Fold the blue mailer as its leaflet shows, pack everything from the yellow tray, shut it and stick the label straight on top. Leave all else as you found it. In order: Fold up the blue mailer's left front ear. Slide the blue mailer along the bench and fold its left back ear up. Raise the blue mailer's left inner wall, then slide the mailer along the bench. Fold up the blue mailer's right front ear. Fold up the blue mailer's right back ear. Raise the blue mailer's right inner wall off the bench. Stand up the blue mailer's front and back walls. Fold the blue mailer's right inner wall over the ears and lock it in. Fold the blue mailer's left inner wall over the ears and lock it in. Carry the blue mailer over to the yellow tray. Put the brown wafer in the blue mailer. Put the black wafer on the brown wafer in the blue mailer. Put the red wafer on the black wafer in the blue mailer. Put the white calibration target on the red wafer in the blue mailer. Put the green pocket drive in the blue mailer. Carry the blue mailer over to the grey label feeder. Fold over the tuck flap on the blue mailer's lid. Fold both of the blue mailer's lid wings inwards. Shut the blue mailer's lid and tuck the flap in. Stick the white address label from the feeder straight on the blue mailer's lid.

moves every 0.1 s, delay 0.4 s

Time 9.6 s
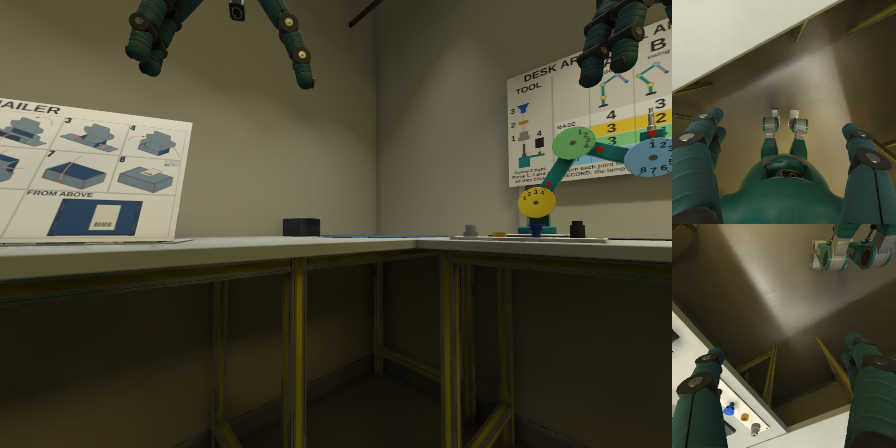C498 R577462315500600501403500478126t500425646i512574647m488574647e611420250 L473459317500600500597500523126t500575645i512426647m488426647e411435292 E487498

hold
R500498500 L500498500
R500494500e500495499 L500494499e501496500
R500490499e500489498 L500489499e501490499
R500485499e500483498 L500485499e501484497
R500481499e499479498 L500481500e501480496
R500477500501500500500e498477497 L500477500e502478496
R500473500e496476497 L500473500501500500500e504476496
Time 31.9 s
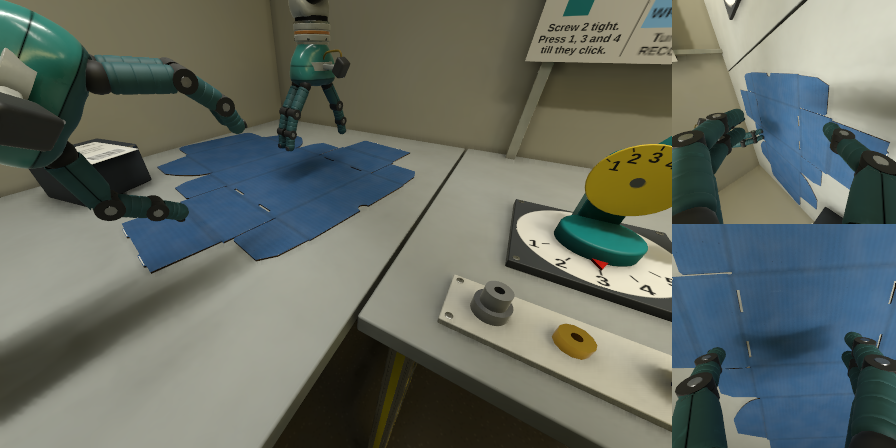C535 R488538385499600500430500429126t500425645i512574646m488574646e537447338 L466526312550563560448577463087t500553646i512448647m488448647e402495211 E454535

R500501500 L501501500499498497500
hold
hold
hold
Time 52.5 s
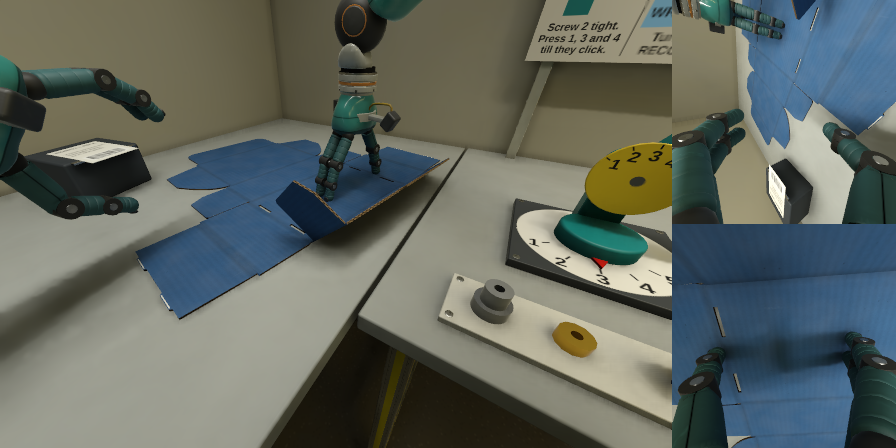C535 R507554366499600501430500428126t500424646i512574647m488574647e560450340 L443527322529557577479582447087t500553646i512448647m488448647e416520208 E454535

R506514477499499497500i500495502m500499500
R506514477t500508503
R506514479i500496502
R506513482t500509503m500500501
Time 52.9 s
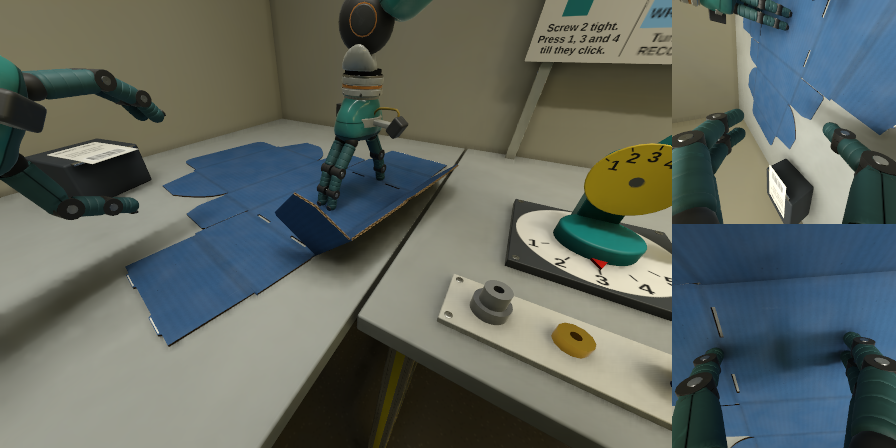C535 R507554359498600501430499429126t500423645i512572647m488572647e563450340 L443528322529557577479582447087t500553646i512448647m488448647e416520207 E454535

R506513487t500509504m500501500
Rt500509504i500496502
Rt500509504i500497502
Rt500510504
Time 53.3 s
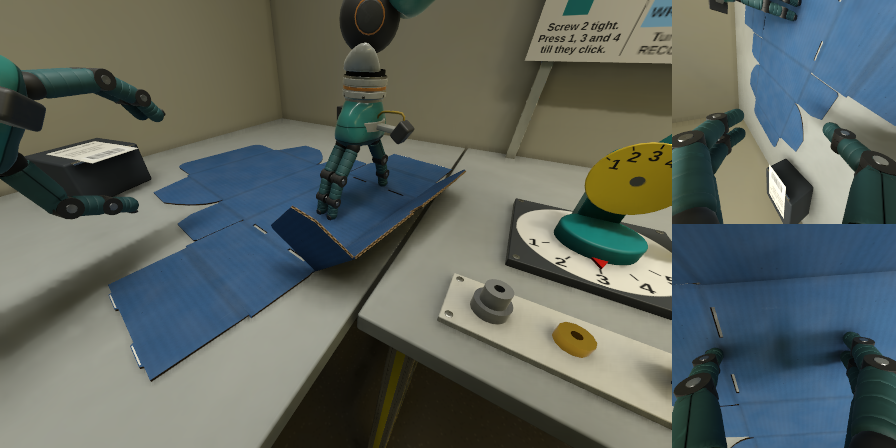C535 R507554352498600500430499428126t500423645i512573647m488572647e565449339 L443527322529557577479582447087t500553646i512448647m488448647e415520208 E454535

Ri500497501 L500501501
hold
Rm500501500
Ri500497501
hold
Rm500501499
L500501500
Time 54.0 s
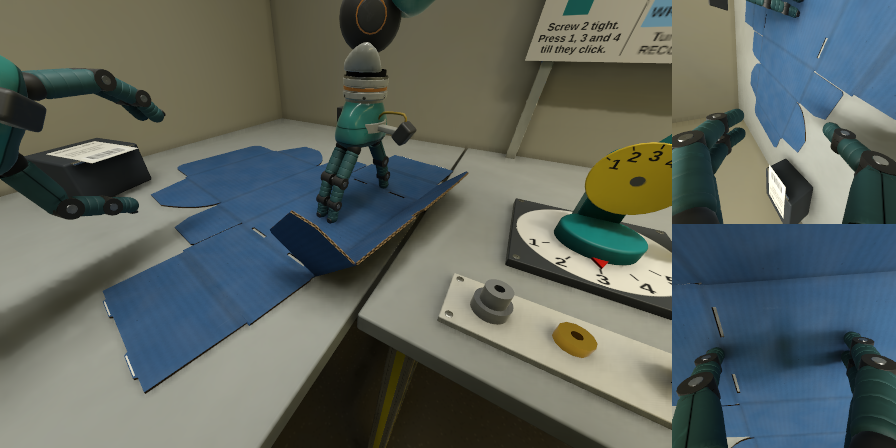C535 R508554351499600501431499428126t500424645i512573647m488574647e565448339 L443527322529557577479582447087t500553646i512448647m488448647e416520208 E454535

hold
Ri500497501 L500503501
L503514506e514511503
L505526510e527521506
L506531512e529521506
L505531511e520514505
L504525508500500500500e511507502
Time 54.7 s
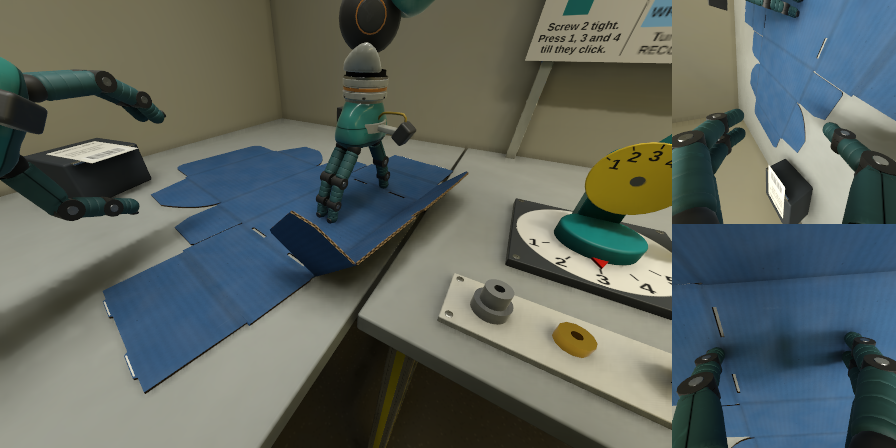C535 R508554351499600501431500428126t500424645i512574646m488574646e565448339 L443528322529557577479582447087t500553646i512448647m488448647e416521207 E454535

Rt500510503 L503519504e507505500
Ri500497502 L502512502
L501509502
Rm500500501 L501507501
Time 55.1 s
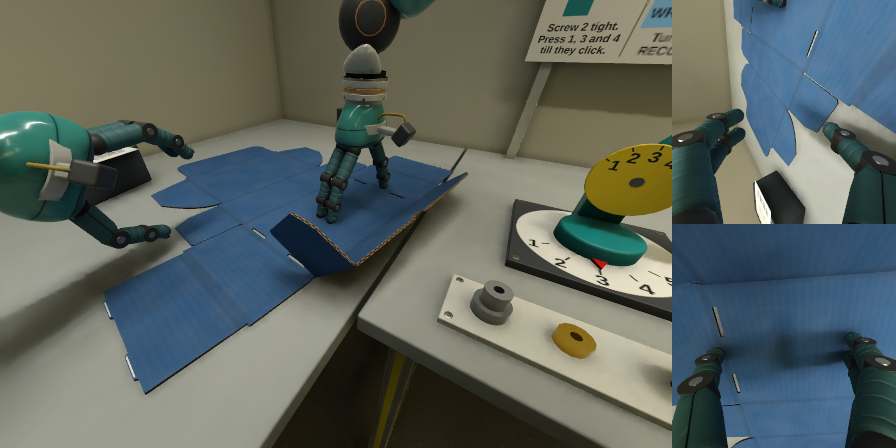C535 R508555351499600501431500428126t500424645i512574646m488574646e565449339 L446541326529557577479582447087t500553646i512448647m488448647e426528210 E454535

Lt500504500
Rt500510504 Lt500506500
Lt500508500
Lt500509500
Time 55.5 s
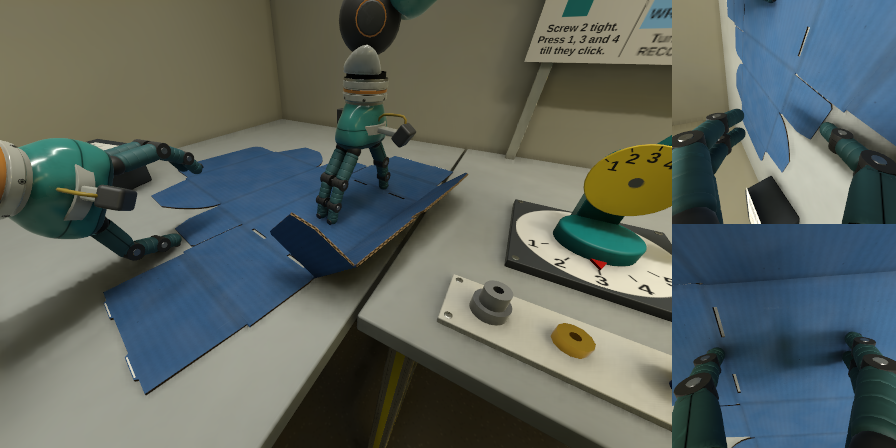C535 R508555351499600501431500428126t500424645i512574647m488574646e565449339 L446545327529557577479582447083t500548646i512448647m488448647e428530210 E454535

Lt500510500
L501504501t500511500
R504514495i500497501 L503503503t500511499
Rt500511504m500499500 L505502505t500512499
L507503507t500512499
Rm500499499 L507504508t500511499
L505504506
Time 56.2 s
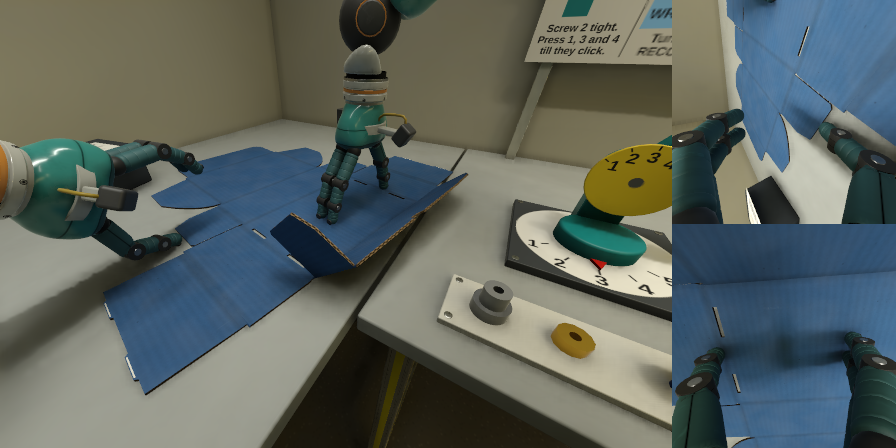C535 R508555351499600501431500428126t500424645i512574647m488574647e565449339 L446545327529557577479582447083t500548646i512448647m488448647e428530210 E454535

L505505505
L505505504
Rm500500501 L504504504t500505500
L504502503
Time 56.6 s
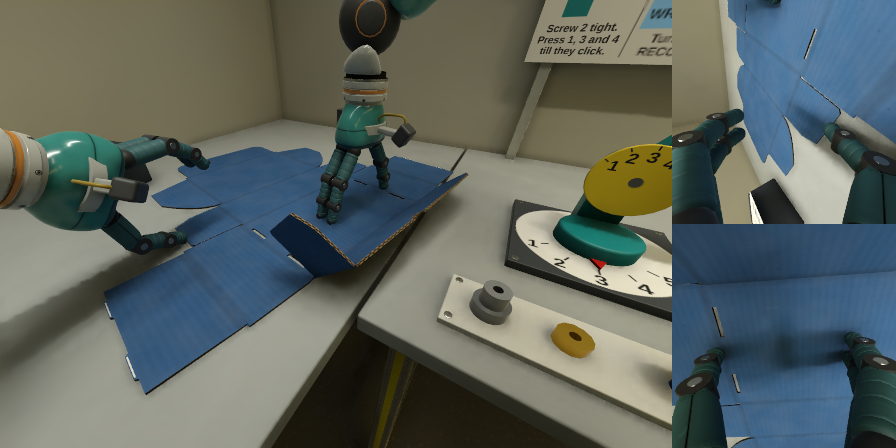C535 R508555351499600501430500428126t500424645i512574647m488574646e565449340 L448544329529558577478582447088t500554645i512448647m488448647e429529212 E454535

L504501503t500503500
Rt500512504 L504499503t500501500
L504497503
L505492503t500498501
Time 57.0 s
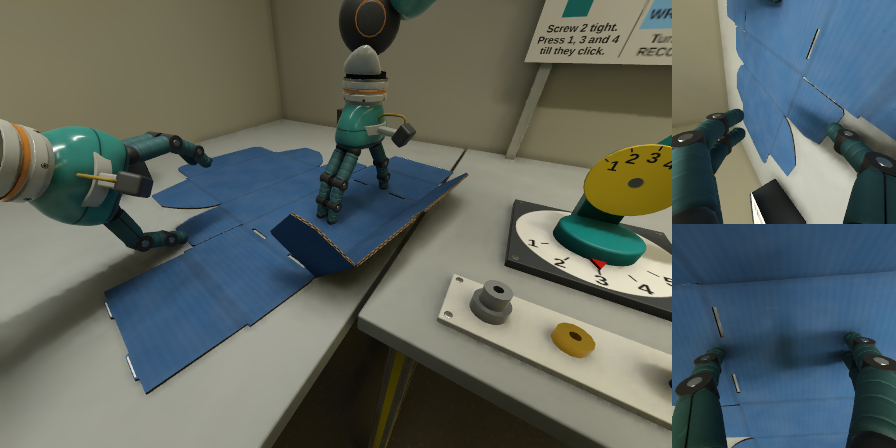C535 R508555351499600501430500428126t500424645i512574647m488574646e565449340 L449544330528558576478581446091t500557645i512448647m488448647e429529213 E454535

L505487504t500495501
Rt500512505m500499501 L507482507t500492501
L510480510t500490501e506496512
L514480513t500487502e514498516
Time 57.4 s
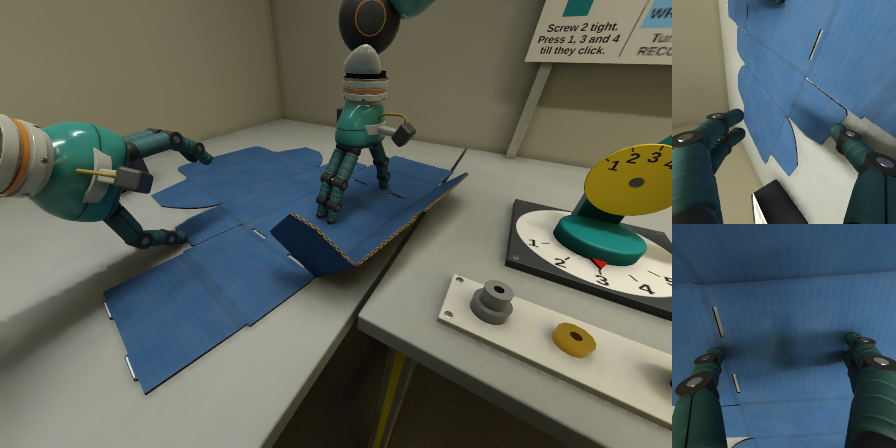C535 R508555351499600501431500428126t500424645i512574647m488574646e565449339 L449543330528558576478581446094t500560645i512448647m488448647e429528214 E454535

Rm500499500 L516483515t500485502e514497516
Ri500498501m500499500 L514491513t500483502e509498510
Lt500483502e506502504
L505506506t500488501
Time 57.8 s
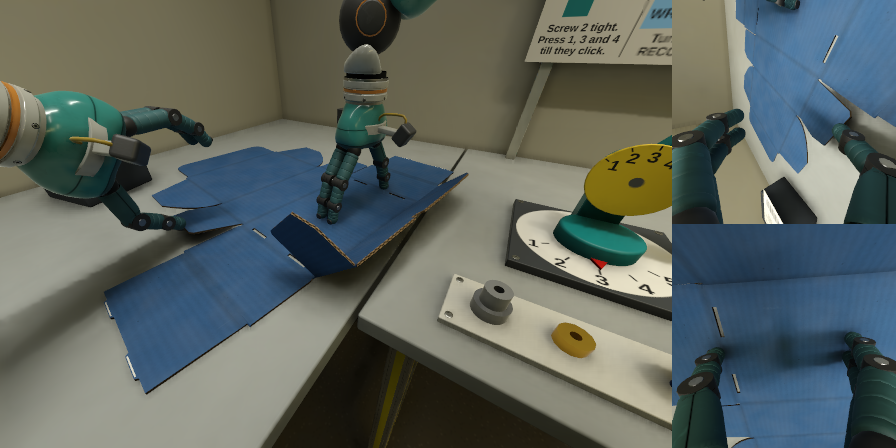C535 R508555351499600501430500428126t500424646i512574647m488574647e565449340 L450536332528559576478581446098t500563644i512448647m488448647e429526217 E454535

Rt500512504
Lt500503501
Ri500498501 Lt500508501
Lt500510500
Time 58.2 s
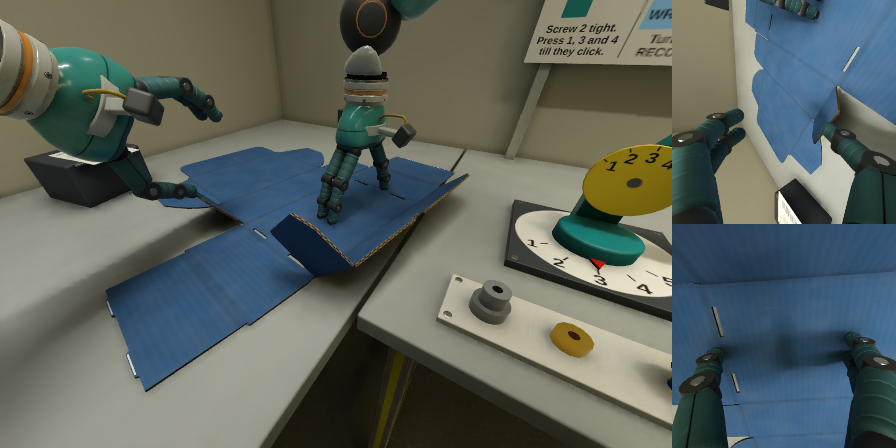C534 R508555351499600501430500429126t500424646i512574647m488574647e565449340 L454530335528559575478581445082t500547645i512448647m488448647e432524222 E454535

L499500501t500508500
L490508491
Rm500498501 L477521478t500503500
L480528483501502499500
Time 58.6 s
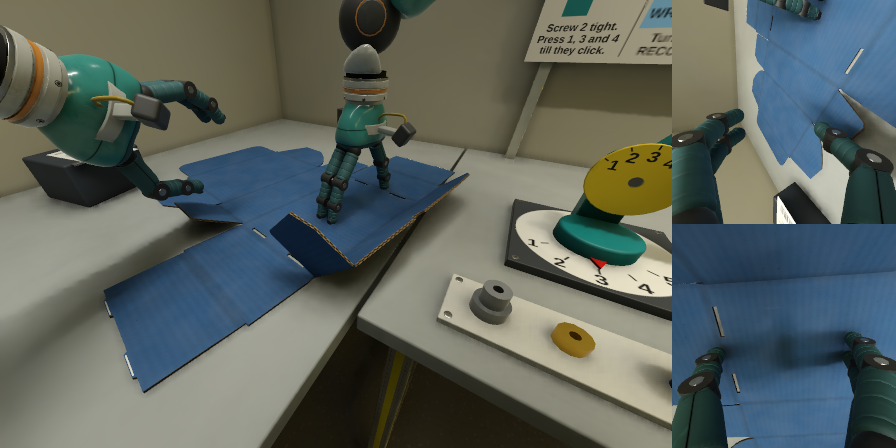C535 R508554350499600501430500429126t500424646i512574647m488574646e565449339 L455531335529558576479581446079t500544646i512448647m488448647e433525222 E454535

L494528503503504499500
L507516516503504499500
Rm500498501 L512498517501504499500
L515485518500505500500
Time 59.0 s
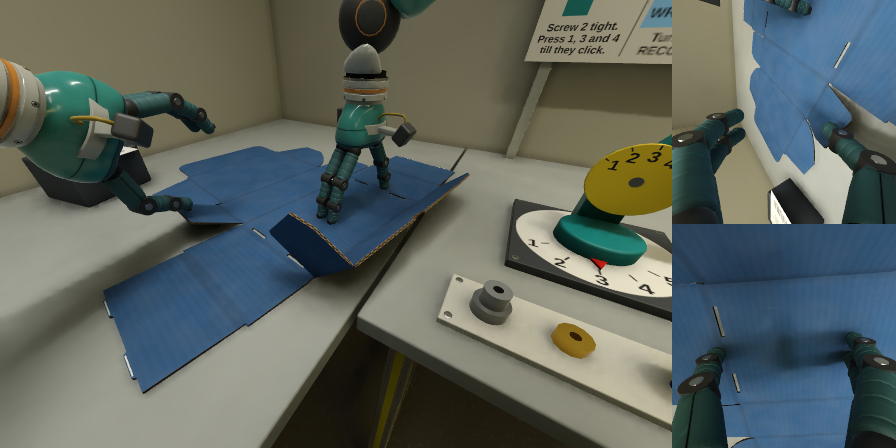C535 R508555350499600501430500429126t500425646i512574646m488575646e564449339 L450535331529557577479582447086t500552646i512448647m488448647e431528216 E454535

L518481520499505500500
Rt500511503m500497501 L521485522499506500500
L524491524500506500500
L524500525500506500500t500499500
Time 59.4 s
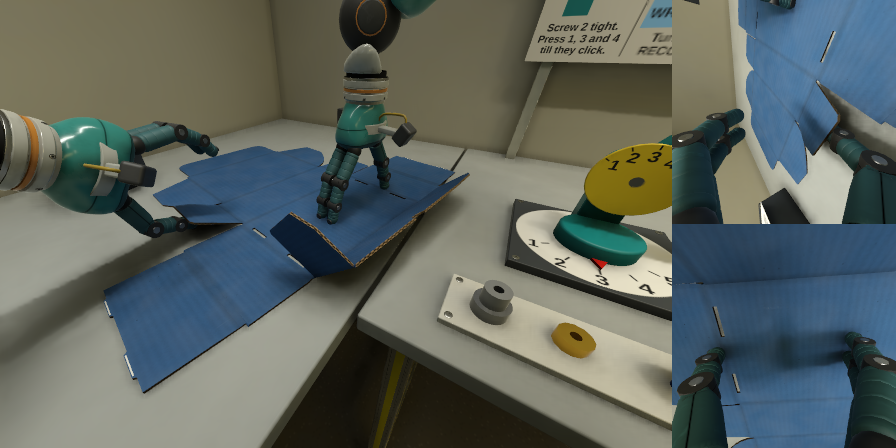C535 R508555350499600501430500429126t500425646i512574647m488575646e565449339 L451541334534554577477584451087t500552646i512448647m488448647e432528217 E454535

L523508524500506499500t500499499
L518514520500504499500
Rt500512504 L514518516500502500500
Rt500512505 L509517510t500499500
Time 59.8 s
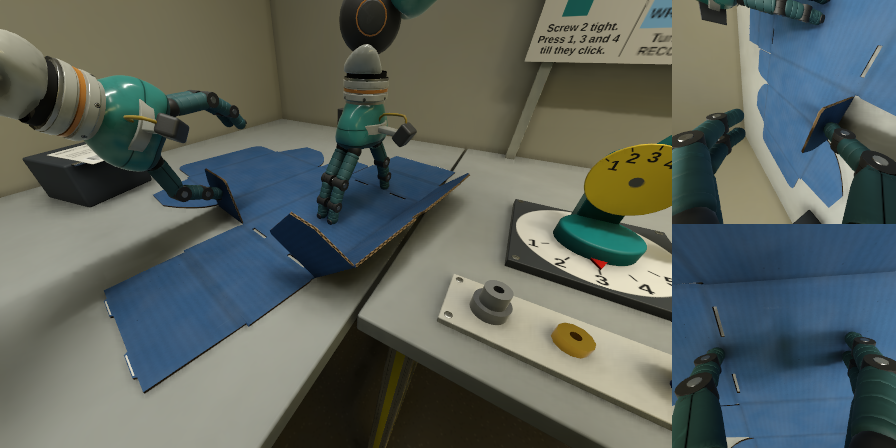C535 R508555350499600501430500429126t500424645i512574647m488574646e565449339 L460534343541555573473584453088t500553646i512448647m488448647e435521228 E454535

L505513506
L501507503
Rm500497501 L500503502
Rt500512504
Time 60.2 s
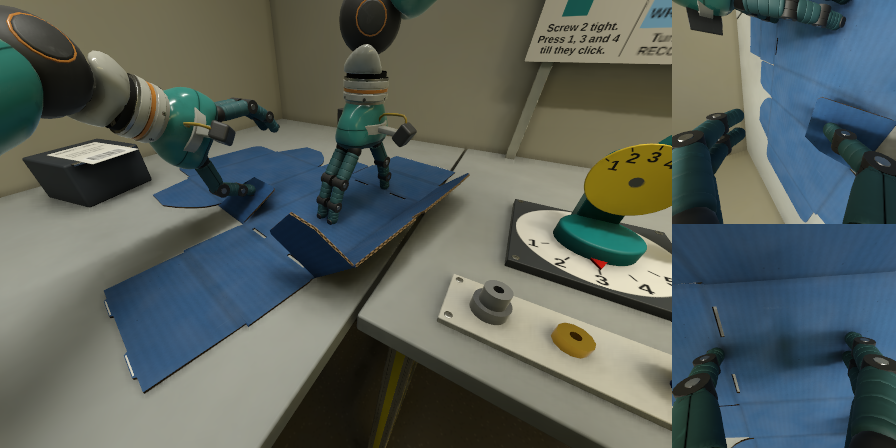C535 R508555350499600500430500429126t500424645i512574647m488574646e565449339 L468539352546555570470584454087t500553645i512448647m488448647e442515236 E454535

hold
Lt500502501
Le495498500
Le488493500
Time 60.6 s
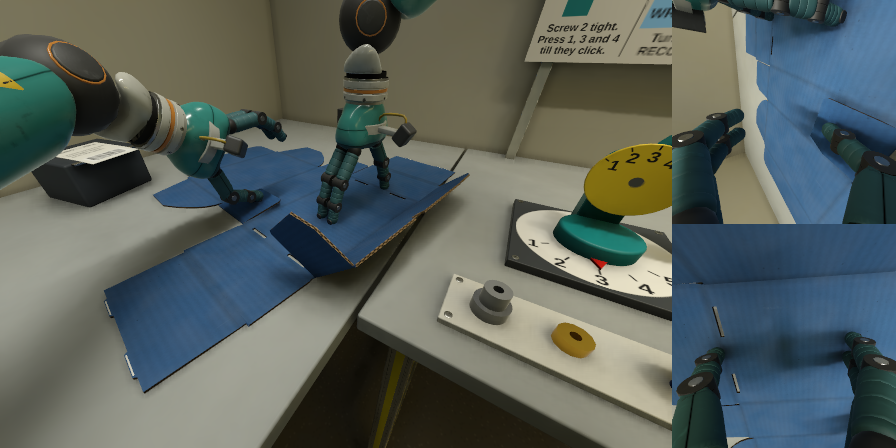C535 R508555350499600501430500429126t500424645i512574647m488574646e565449339 L470542353545555570470584454086t500551645i512448647m488448647e444515238 E454535

Rt500513504 L500502502e483489500
Lt500503500e483487500
Le484486501
Rt500513505m500497502 Le485485501
L500502501e486484502
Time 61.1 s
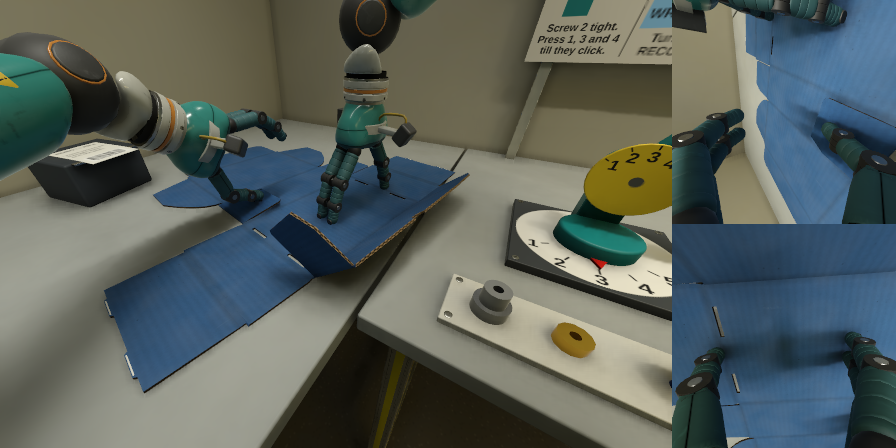C535 R508555350499600501430500429126t500424645i512574647m488574646e565449339 L470542353545555570470584454086t500551646i512448647m488448647e441513238 E454535

Le488483502
Lt500504499e490483503
Rm500496501 Le491483503
Lt500504499e494486503
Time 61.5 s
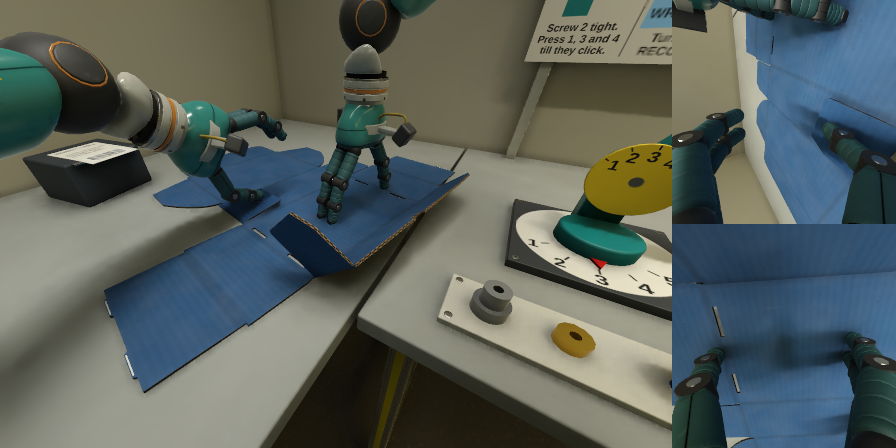C535 R508555350499600501430500429126t500424645i512574647m488574647e565449339 L470542353545555570470584454086t500551646i512448647m488448647e434507238 E454535

Ri500497501
hold
L499502501t500504500
hold
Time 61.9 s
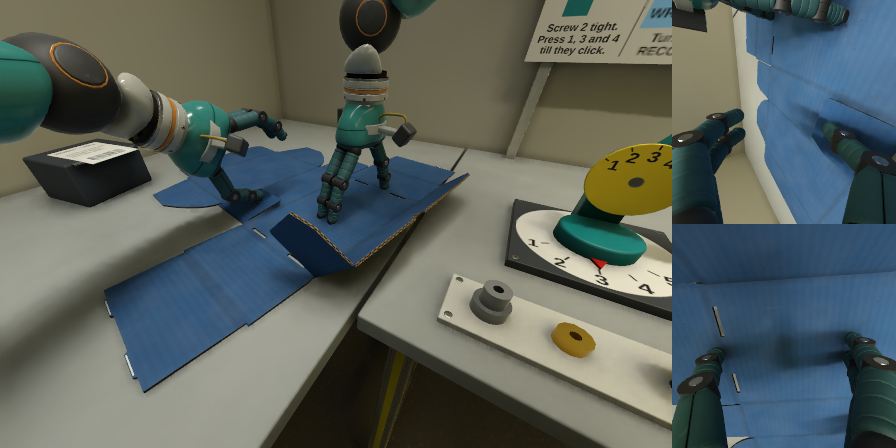C535 R508555350499600501430500429126t500424645i512574647m488574647e565449339 L470542353545555570470584454086t500552645i512448647m488448647e429499240 E454535

hold
Ri500497502 L494493495500499500500
L484479486500498500500
Rm500496502 L476476478501496500500
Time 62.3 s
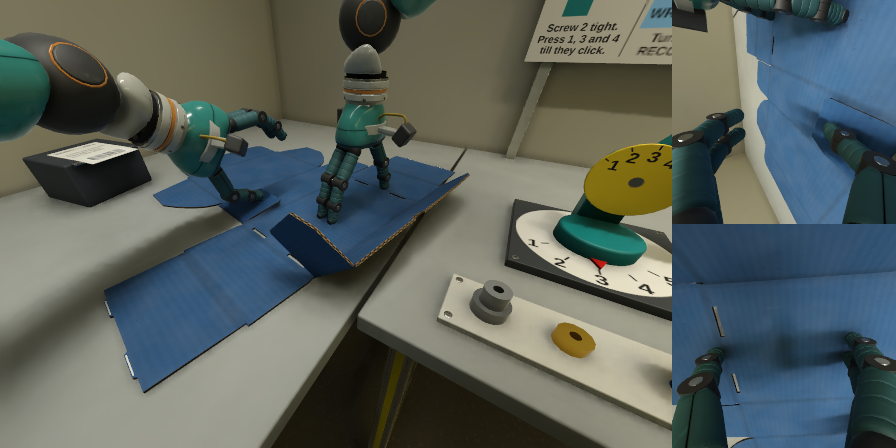C535 R508555350499600501430500428126t500424645i512574646m488574646e565449339 L470542353546555570470584454087t500552645i512448647m488448647e429497240 E454535

L474488474500495500500t500499500
L475498473500494499500t500498500e471498471
L479502466t500497500e476522462
Ri500497501 L487506453499501500500e480537452
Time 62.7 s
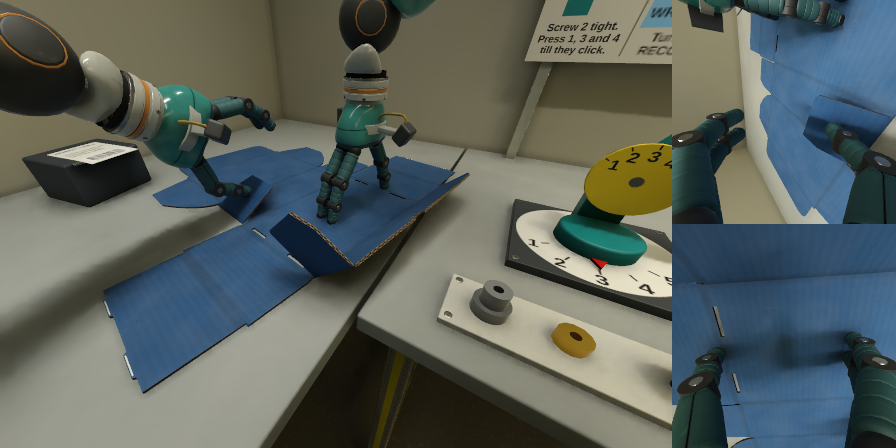C535 R508555350499600501430500428126t500425646i512574647m488574646e565449339 L465536349544555572471584454090t500555645i512448647m488448647e422494237 E454535

Rt500512504 L491509445498504501500e485540447
L493508444499505501500e486528448
L494510443499505501500e484513449
L495510443499505501500e484502450
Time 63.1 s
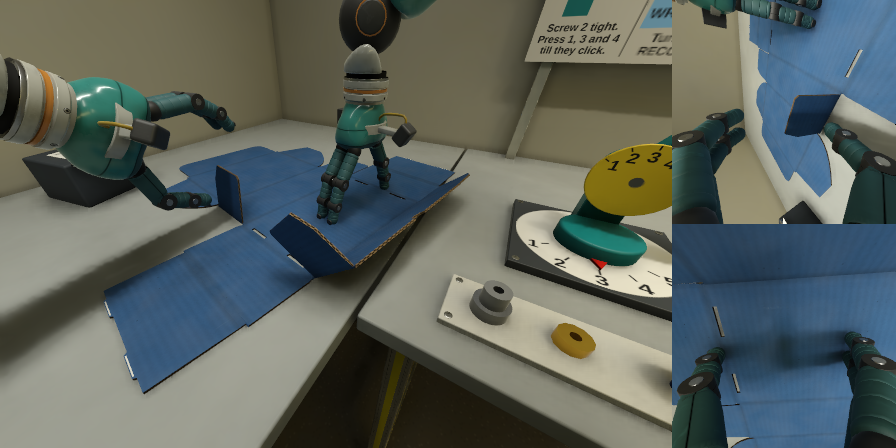C535 R508555350499600501430500428126t500424646i512574647m488574647e565449339 L456535334539554574474584452088t500553645i512448647m488448647e409494223 E454535

L495509443498505500500e486497449
L495509444498505500500e488494450
L497511459499504500500
Ri500497501 L501514484
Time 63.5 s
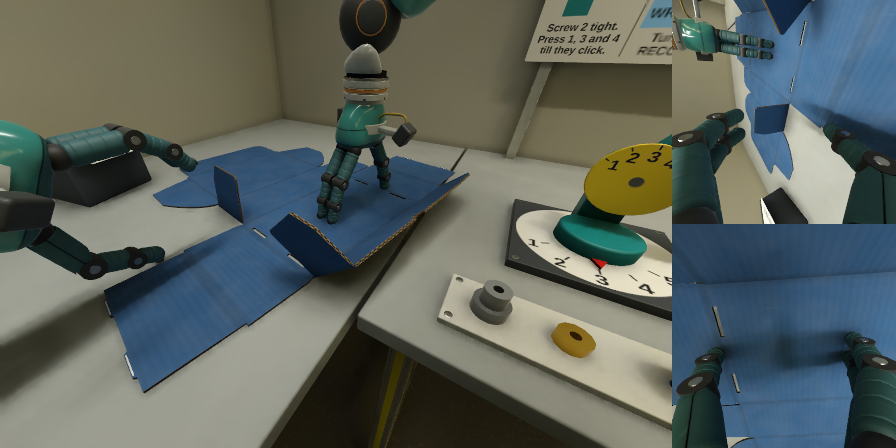C535 R508555350499600501430500428126t500424645i512574647m488574647e565449339 L453538308543556571469583453087t500553645i512448647m488448647e402506200 E454535

Rm500496501 L502513500
L502511504
L500507503
L500505501
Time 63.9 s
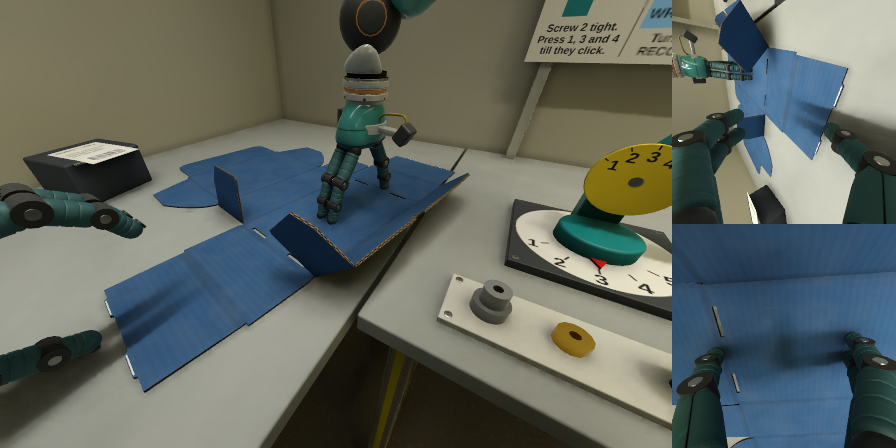C535 R508555350499600501430500428126t500424645i512574647m488574647e565449340 L451542288546557568467582453087t500553645i512448647m488448647e397505180 E454535

L500504501t500504501
hold
Rt500513504 Lt500506500
Lt500507500
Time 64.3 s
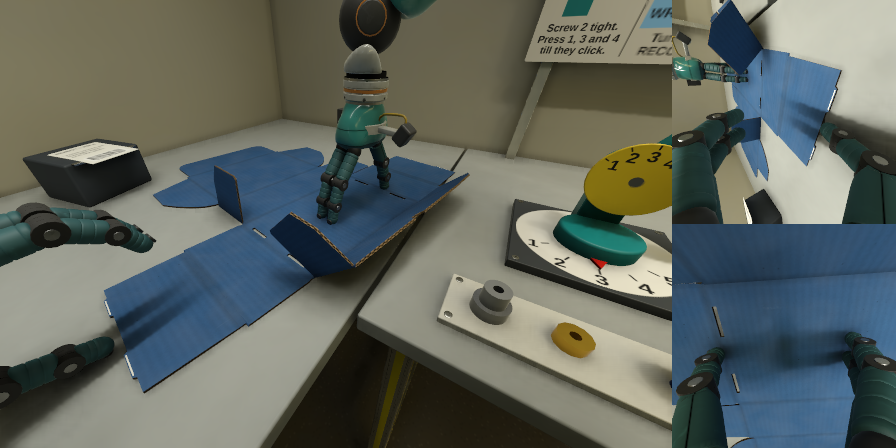C535 R508555350499600501430500428126t500424645i512574646m488574646e565449339 L452545289546557567466582453084t500549645i512448647m488448647e398507179 E454535

Lt500508499
L501503503500501499500t500509499
Rm500495502 L504502506t500510499
Rt500513505 L506502509
L507503509t500509500
Rt500514505 L505504507
L504504506
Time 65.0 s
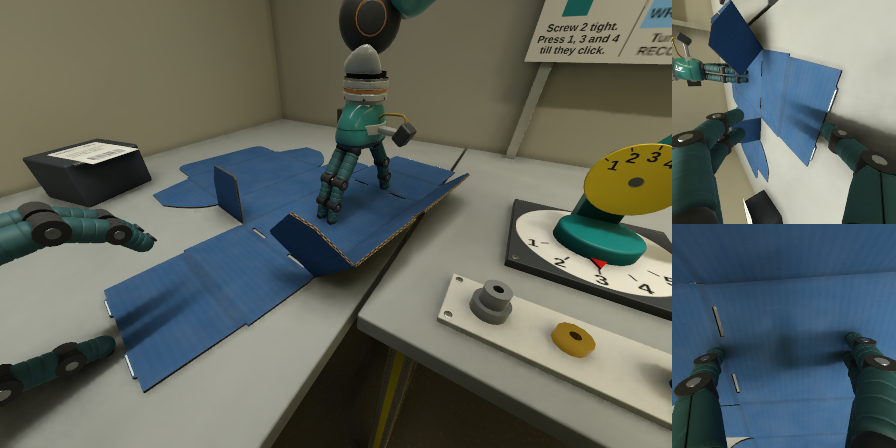C535 R508555350499600501430500428126t500424645i512574646m488574646e565449340 L452545289547557567466582454085t500550646i512448647m488448647e398507180 E454535

L504504505
L504503505
L504502505t500504500
L503500504t500502500
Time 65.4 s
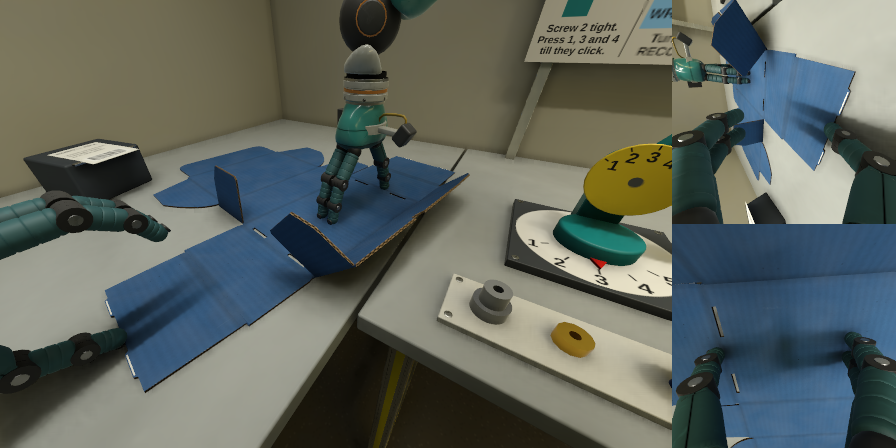C534 R508555351499600501430500428126t500424645i512574646m488574646e565449340 L454544291547558567466581453089t500554645i512448647m488448647e399507183 E454535

L503499504
Rm500496503 L503497504t500499500
L504492504t500497500
Ri500497502 L504487505t500494501e497493505
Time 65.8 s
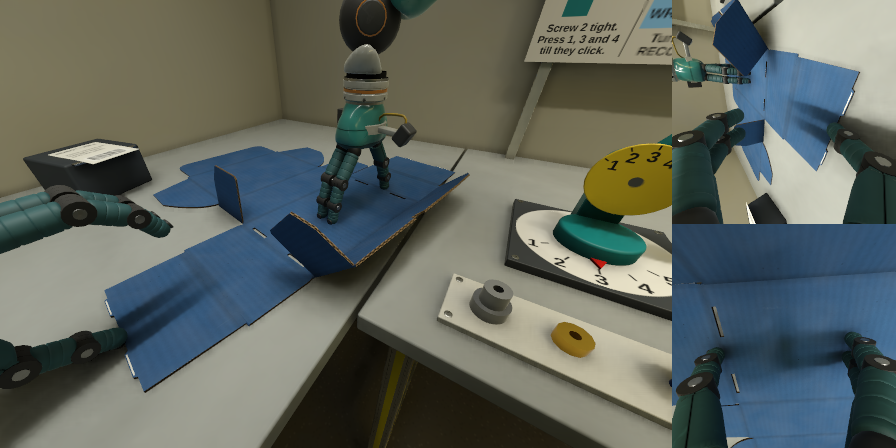C535 R508555350499600501430500428126t500424645i512574646m488574646e565449340 L454544292547559566466581453092t500557645i512448647m488448647e399507184 E454535

Rm500495502 L506482507t500492501e497490508
L509478510t500490501e499493511
Rm500495501 L513477514t500487501e505505515
Ri500498501 L517479517t500485501e515523519
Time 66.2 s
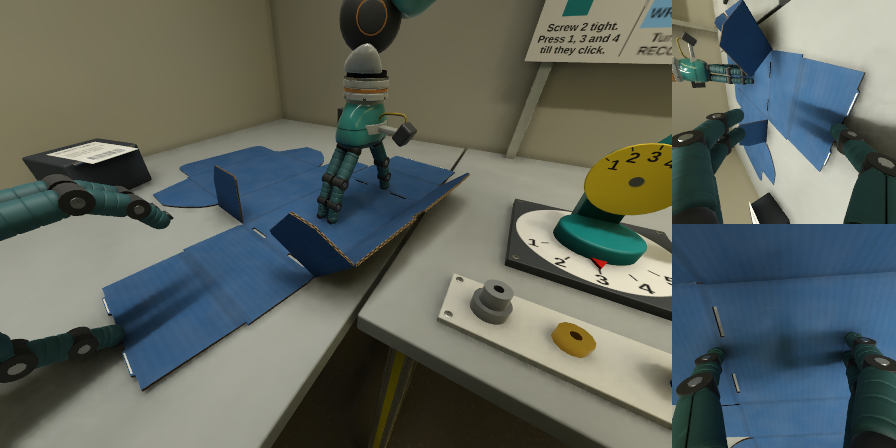C535 R508554350499600501430500428126t500424645i512574646m488574647e565448339 L455541292547558567466581453096t500561644i512448647m488448647e398507184 E454535

L520482520t500482502e523534522
Rm500496501 L521488522t500481502e528536523
L519496522502500497500t500486502e526531521
L515500518e521522516
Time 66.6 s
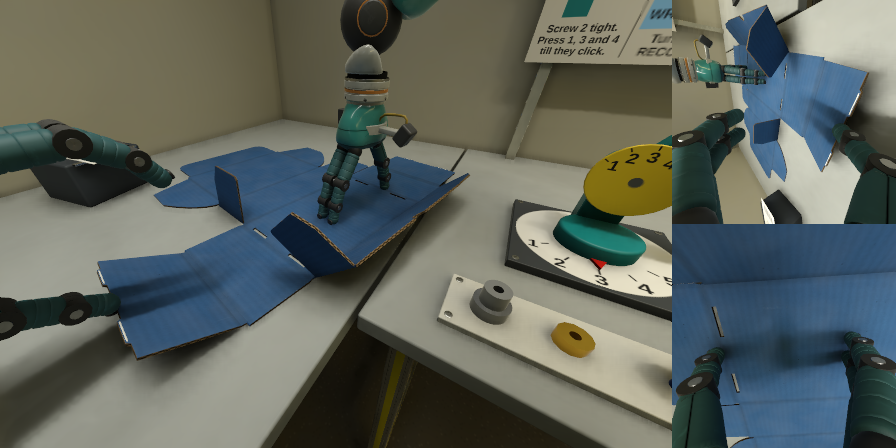C534 R508555351499600501430499428126t500424645i512573647m488574647e565449340 L457532295546559566465580452097t500563644i512448647m488448647e398503189 E454535

Ri500498500m500496501 L509500511t500503501e513513509
Lt500508500e506505503
L500501502t500509500
Rm500496502 Lt500507499
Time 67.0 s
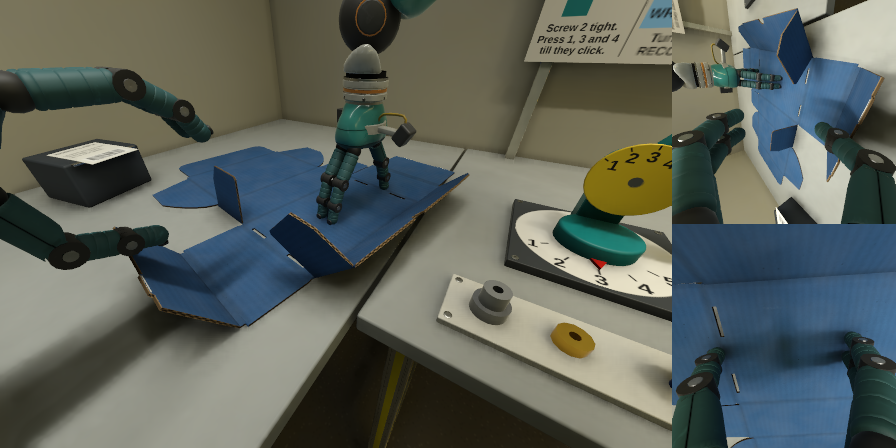C535 R508554350499600500430500428126t500425645i512574647m488574647e564449339 L465526302547559566465581453077t500543646i512448647m488448647e406515198 E454535

hold
L494501494e501506493
L484500484e501511481
L477506478e498509471
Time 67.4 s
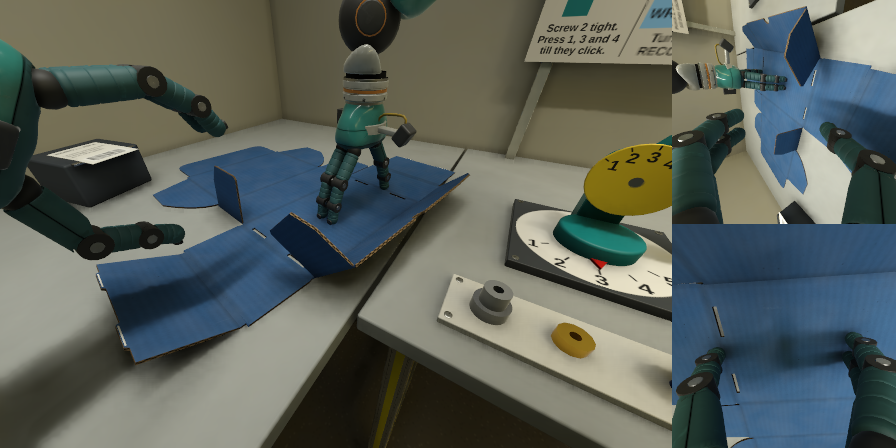C535 R508555350499600501430500428126t500425645i512574646m488574646e565449339 L466526304548557567466582453085t500550646i512448647m488448647e410518201 E454535

Ri500497502m500495502 L477514477
L479523479
L481528481
L486530487
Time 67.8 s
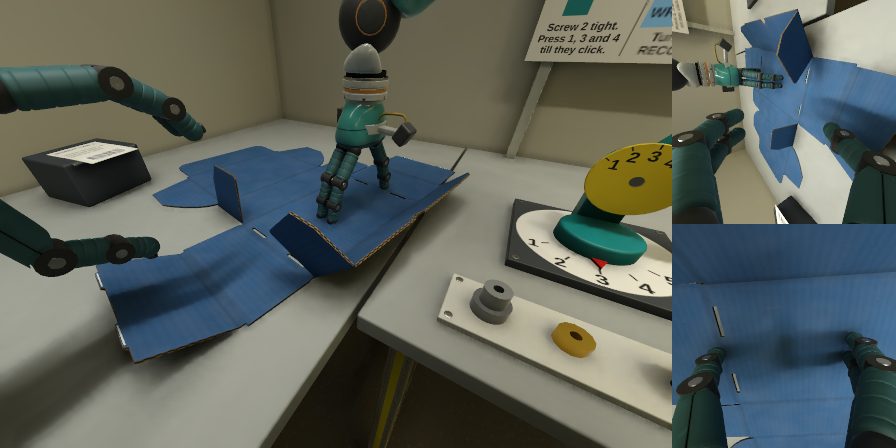C535 R508554350499600501430500428126t500425645i512574646m488574646e565448339 L462526299548557567467582454087t500553645i512448647m488448647e410520197 E454535

L493533495
Rt500513504 L506526500502499499500
Rm500495502 L519513503505497497500
L526503504507496495500
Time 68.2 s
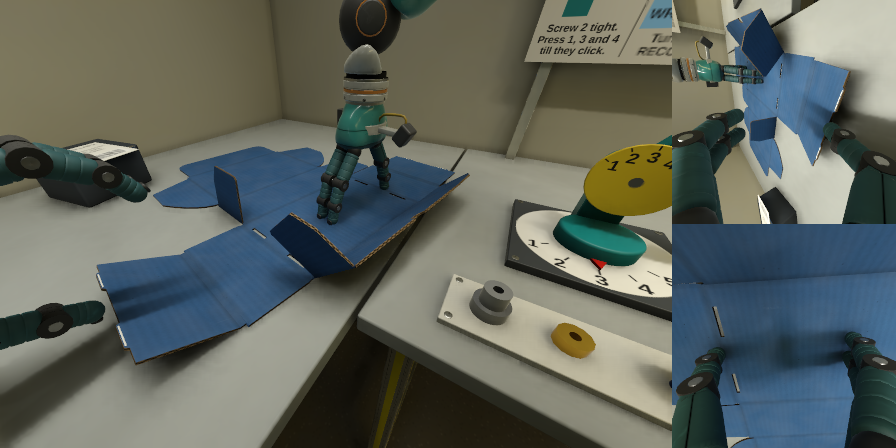C535 R508555350499600501430500428126t500425645i512574647m488574646e565449339 L453536290547557567466582454087t500553645i512448647m488448647e409523182 E454535

L528500504508495494500
L526500510507497495500
L524500519e524517517
L520495523500501500500e519512527
